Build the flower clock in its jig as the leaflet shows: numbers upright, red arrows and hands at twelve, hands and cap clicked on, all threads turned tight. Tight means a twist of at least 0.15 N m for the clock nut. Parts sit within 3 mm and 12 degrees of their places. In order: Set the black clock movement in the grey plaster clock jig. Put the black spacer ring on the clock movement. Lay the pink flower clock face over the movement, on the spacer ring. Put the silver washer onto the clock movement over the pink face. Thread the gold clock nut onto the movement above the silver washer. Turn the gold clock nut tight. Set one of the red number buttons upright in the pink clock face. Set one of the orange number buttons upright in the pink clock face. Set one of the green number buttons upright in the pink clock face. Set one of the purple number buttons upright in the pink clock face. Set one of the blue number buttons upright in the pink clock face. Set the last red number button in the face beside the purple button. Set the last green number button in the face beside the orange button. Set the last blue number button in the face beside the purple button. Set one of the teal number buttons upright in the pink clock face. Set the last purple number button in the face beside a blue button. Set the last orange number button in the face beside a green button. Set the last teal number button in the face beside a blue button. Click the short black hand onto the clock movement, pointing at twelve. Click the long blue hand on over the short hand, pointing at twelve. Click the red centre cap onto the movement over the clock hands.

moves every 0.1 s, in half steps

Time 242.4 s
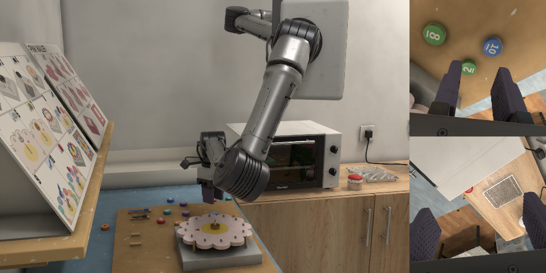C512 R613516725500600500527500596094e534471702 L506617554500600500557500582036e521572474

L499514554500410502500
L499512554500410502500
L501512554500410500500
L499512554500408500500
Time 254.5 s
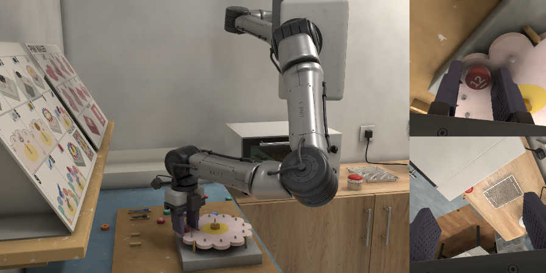C512 R613516725500600500527500596094e535472702 L487616500500600501575499566036e555568455

Le538552568
Le527540555
hold
hold
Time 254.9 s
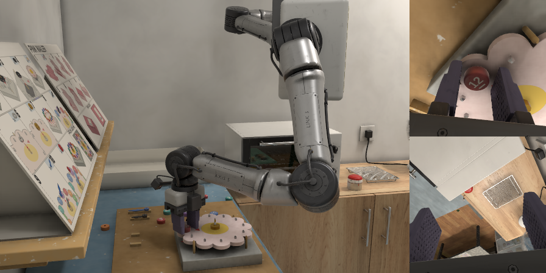C512 R613516725500600500527500596094e534472702 L487616500500600501575499566036e561576466

hold
L500500500
hold
L492492504500502500500
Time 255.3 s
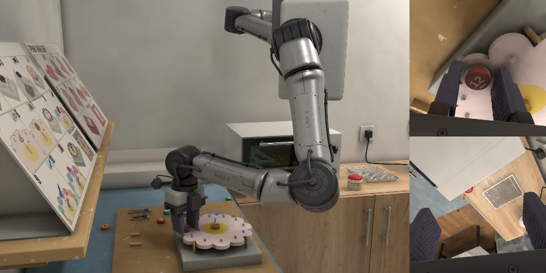C512 R613516725500600500527500596094e535472702 L487616500500600500575500566036e561576466

L481478511500508500500
L455480525500522500500
L428494540500534500500
L413510549500542500500e404506530
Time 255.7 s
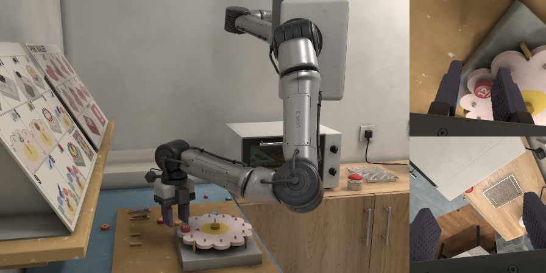C512 R613516725500600500527500596094e534472702 L478613505500600500584500554036e549576467

L411520551500544500500
L413528551500542500500
L413528551500542502500
L411528551500544502500
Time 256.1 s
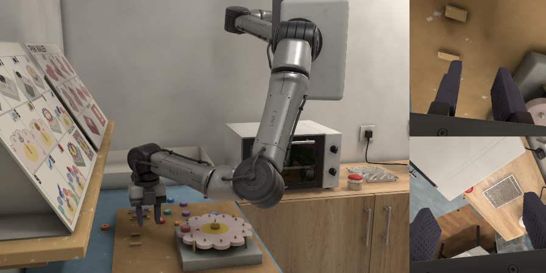C512 R613516725500600500527500596094e534472702 L458619516500600500597500524036e529576475

L413528551500544500500
L411526551500544500500
L411524553502544502500
L413522553502542502500
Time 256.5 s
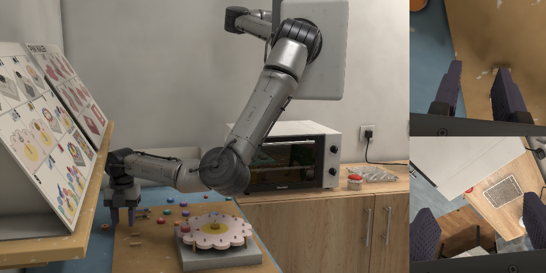C512 R613516725500600500527500596094e534472702 L439625527500600500600500490036e510573488

L413518551500542502500
L424514544500536500500
L446510533500528500500
L471506520500516502500
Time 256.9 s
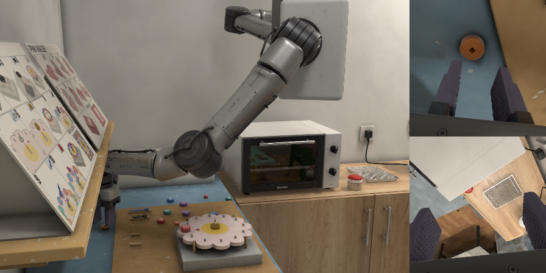C512 R613516725500600500527500596094e534472702 L423628537500600500593499464036e495566502

L490504507500506502500
hold
hold
L500502502502500500500
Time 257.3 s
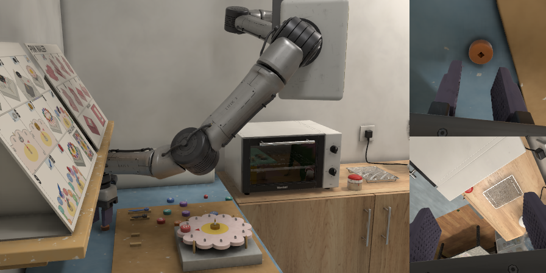C512 R613516725500600500527500596094e534472702 L421628538500600500592500461036e494565504

L502512504512500495500
L502522508520500491500
L502528506514500493500
L500528502
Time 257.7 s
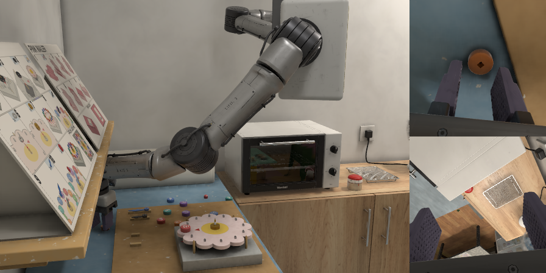C512 R613516725500600500527500596094e535472702 L422632539504600509592500461036e493565506

L502518502
hold
hold
L498500498500500500480
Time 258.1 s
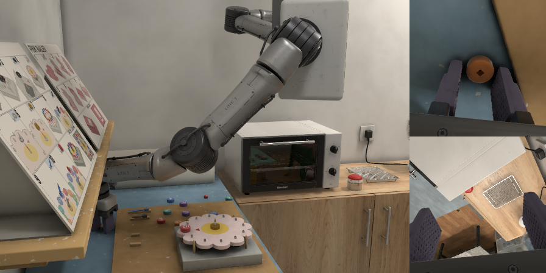C512 R613516725500600500527500596094e534472702 L422635539504599509592500461036e493565507

hold
hold
hold
hold
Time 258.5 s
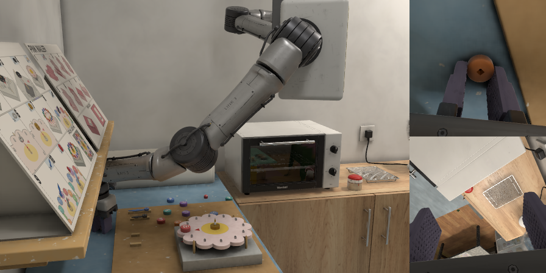C512 R613516725500600500527500596094e534472702 L422635539504599509592500461025e493565507

hold
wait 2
L504478500
L512458499498504502500
L538462498488514505500
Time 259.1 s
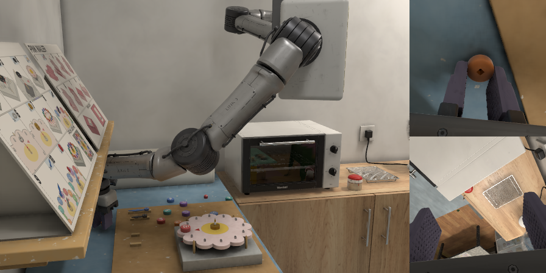C512 R613516725500600500527500596094e535472702 L423630539503600509592501460025e495566504

L570478500480526509500
L592488503477534513500e563534442
L602490502473536516500
L602490502473538520500
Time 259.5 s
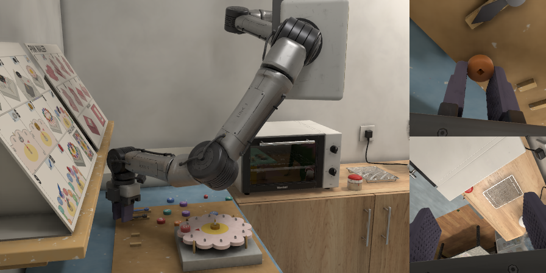C512 R613516725500600500527500596094e535472702 L438626539495600494582501443025e507572491

L602490504475538521500
L602490504477538521500
L600490504477538523500
L598490504479538525500
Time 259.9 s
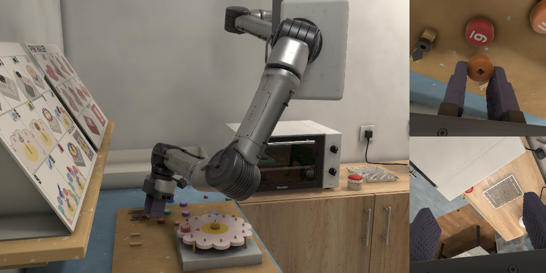C512 R613516725500600500527500596094e535472702 L462623540472594479560500420025e517573480

L599490506484538527500
L599488508486538527500
L599488508488538529500
L597488508490536531500
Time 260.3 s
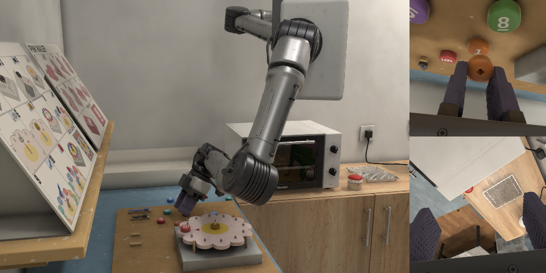C512 R613516725500600500527500596094e535472702 L484620541447583481534500406025e527573471

L599488510490536531500
L599486510492538533500
L599486512496538532500
L599486512500538532500
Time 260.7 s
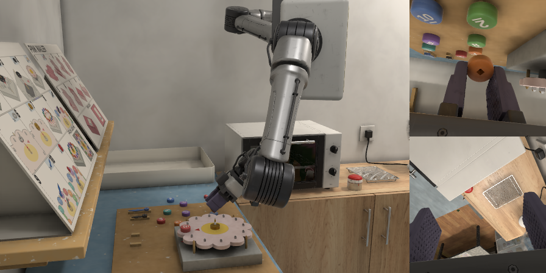C512 R613516725500600500527500596094e534472702 L506617544425566495507500400025e536573466

L593488513500536534500
L573502510502528540500
L548518507505520544500
L522530505507510544500
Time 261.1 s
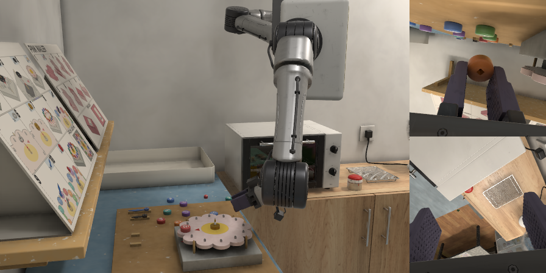C512 R613516725500600500527500596094e534472702 L522618546410542513485500401025e544574464

L504536504506504538500
L498534502503500522500
L498528500500500508511
L498516498500500502500
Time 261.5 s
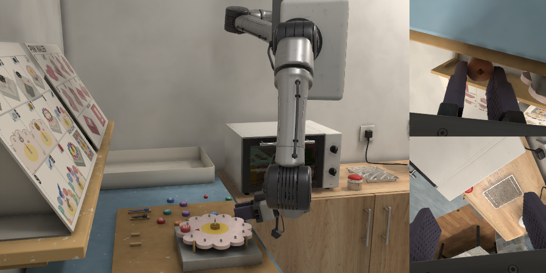C512 R613516725500600500527500596094e534472702 L523625546404524516483500401025e547577469

hold
hold
L500500500
hold
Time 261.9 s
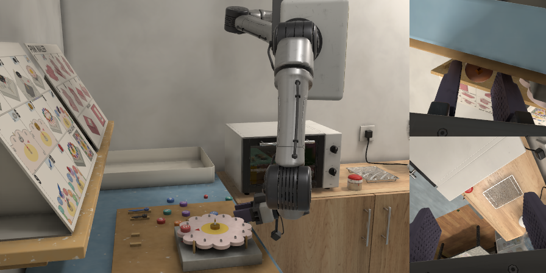C512 R613516725500600500527500596094e534472702 L523626546404524516483500401036e547577469

hold
hold
hold
hold
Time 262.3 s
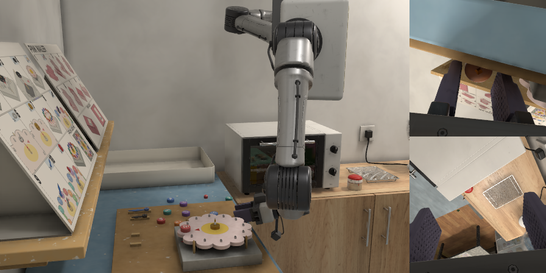C512 R613516725500600500527500596094e534472702 L523626546404524516483500401036e547577469

hold
hold
L500476500500500496500
L498458500499500490500
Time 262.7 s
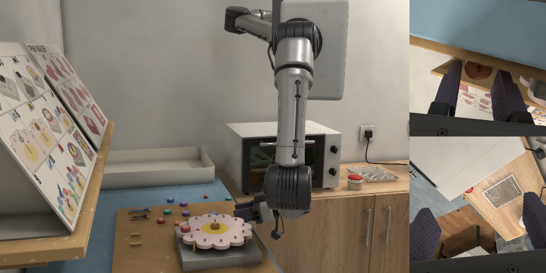C512 R613516725500600500527500596094e534472702 L523625546404524516483500401036e547577468

L496470500497500474500
L494492500494500460500e481484481
L494504500491500452500
L494508500491500450500
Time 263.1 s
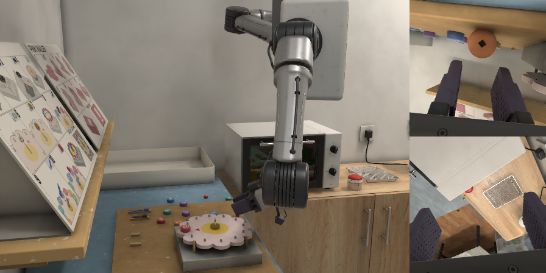C512 R613516725500600500527500596094e535472702 L522620546415550514483500401036e544573464

L496508500491500448500
L498508502491500448500
L498508500491500450500
L498508500493500450500
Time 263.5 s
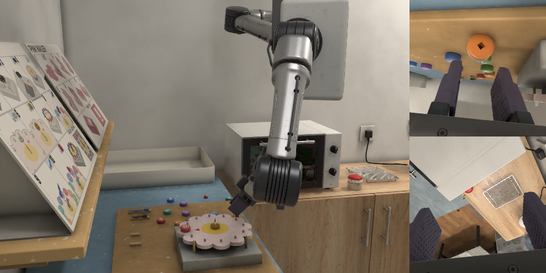C512 R613516725500600500527500596094e534472702 L521622546436576510483500401036e538571462

L500506500491500448500
L500506500491500448500
L502506500491500448500
L502504500491500450500
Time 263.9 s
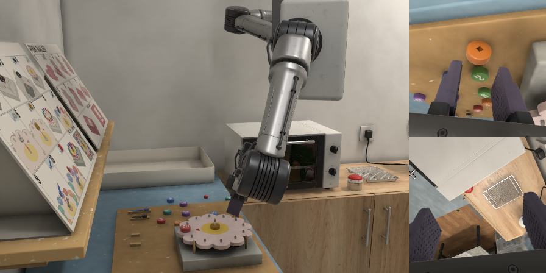C512 R613516725500600500527500596094e534472702 L521623546474596504483500401036e530569463

L502502500493500456500
L502500500494498462500
L502500498497498478500
L500500500500500492500
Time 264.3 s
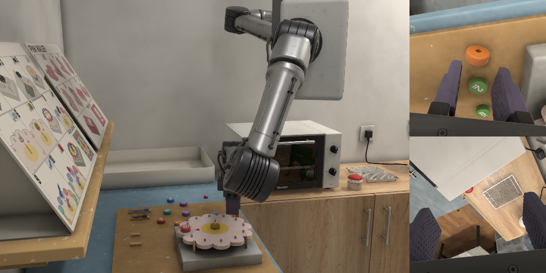C512 R613516725500600500527500596094e534472702 L521623546499600500484500401036e525568465

hold
hold
L504514504500498500500
L506528506500494500500
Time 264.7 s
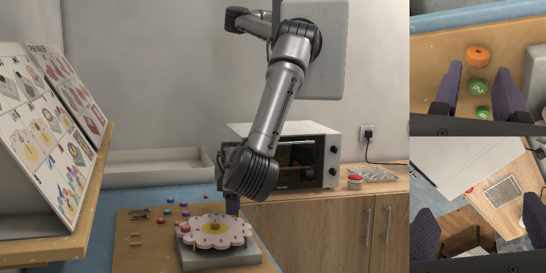C512 R613516725500600500527500596094e534472702 L521625546500600500484500401036e525569465

L506532504
L502528500
L500516500
L500506500
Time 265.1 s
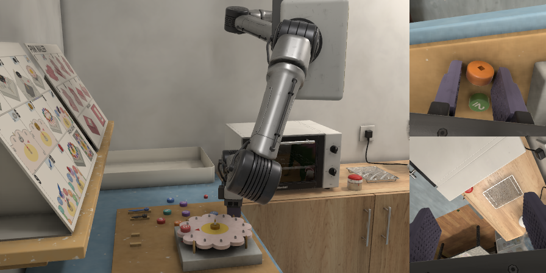C512 R613516725500600500527500596094e534472702 L522630547500600500486500401036e527570467

hold
L500500500500500500480
hold
hold
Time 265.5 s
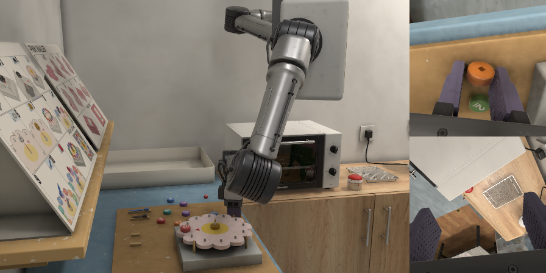C512 R613516725500600500527500596094e534472702 L522630547500600500486500401027e527570467

hold
hold
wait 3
L504476496
L509454489500500502500
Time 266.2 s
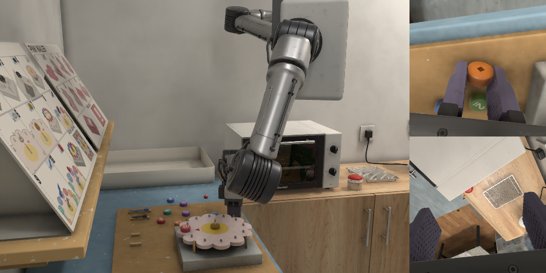C512 R613516725500600500527500596094e534472702 L522630547500600500486500401025e527570466

L515456477501500512500
L520468473503500526500
L513486481504500540500
L498500494507500550500
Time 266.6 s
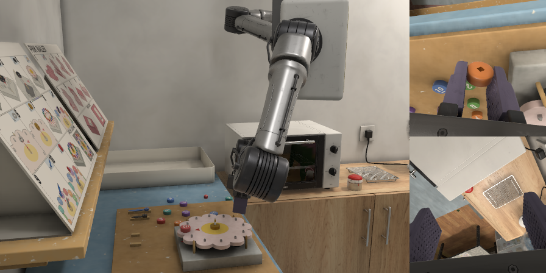C512 R613516725500600500527500596094e534472702 L526621542482598502486500401025e531567460

L488506503507500556500
L488506503507500558500
L492504502509500556500
L492504500509500554500
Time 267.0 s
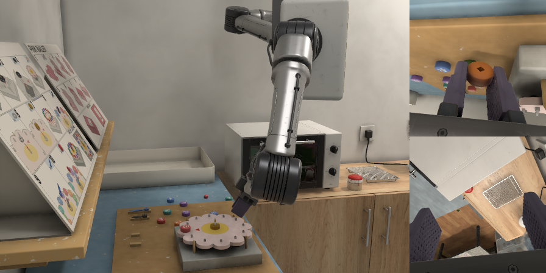C512 R613516725500600500527500596094e534472702 L523623543444582508486500401025e539569459

L492508500507500546500
L494514502504500536500
L496522502501500520500
L498526500500500506511
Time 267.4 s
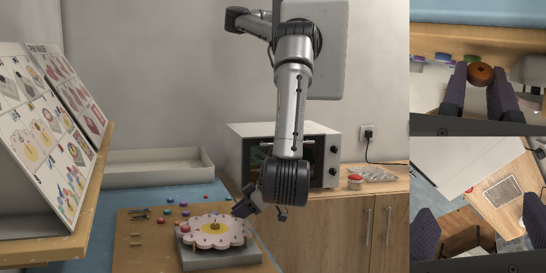C512 R613516725500600500527500596094e534472702 L522625543425565510486500401025e544571461

L498516498
L500506498500500500500
L500500500
hold
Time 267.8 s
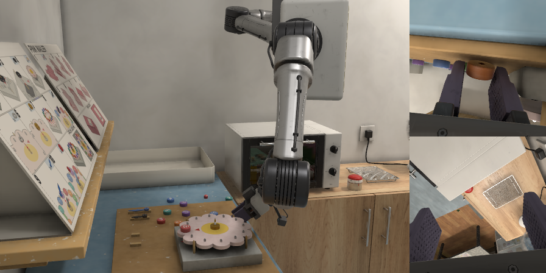C512 R613516725500600500527500596094e534472702 L522628543424564510486500401034e544572462

hold
hold
hold
L500478500500500498500
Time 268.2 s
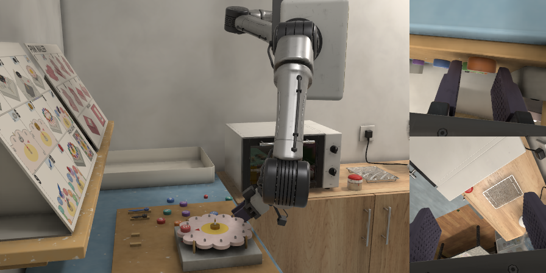C512 R613516725500600500527500596094e534472702 L522627543424564510486500401036e544572462

L500458500500500494500
L502468498497498478500
L502488498494498462500
L502500500493498454500
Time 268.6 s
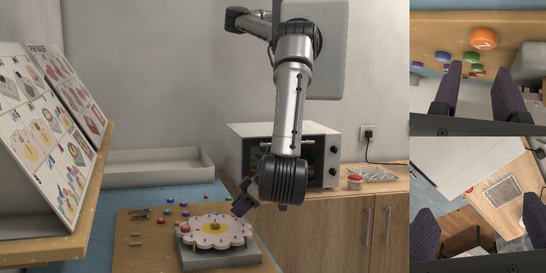C512 R613516725500600500527500596094e534472702 L523622542439579507488500401036e541570460

L504506500495496452500
L506510500495496452500
L506510500495498452500
L506508500495498450500
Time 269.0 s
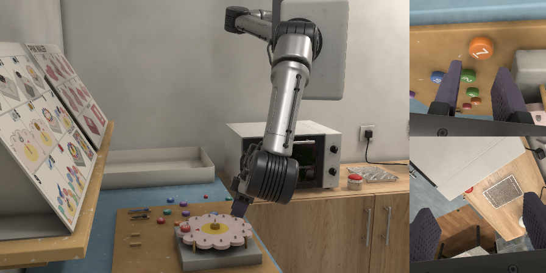C512 R613516725500600500527500596094e534472702 L524624542470595503490500401036e535568460

L506506500495496452500
L506506500496496458500
L506504500496498464500
L504502500499500480500
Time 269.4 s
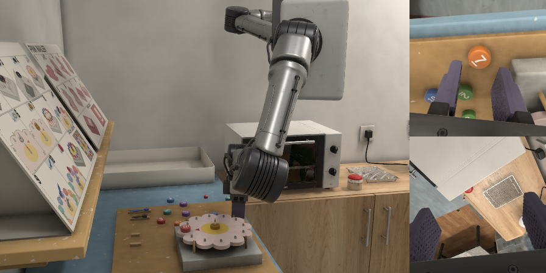C512 R613516725500600500527500596094e534472702 L525625542499600500492500400036e530567461

L502500500500500494500
hold
hold
L504524500
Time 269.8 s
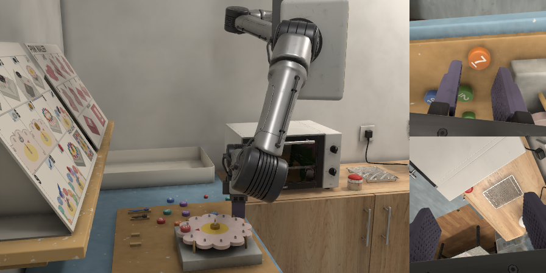C512 R613516725500600500527500596094e534472702 L525625542499600500492500400036e529567462

L508542500500500500480
L508532500
L502512500
L498504500
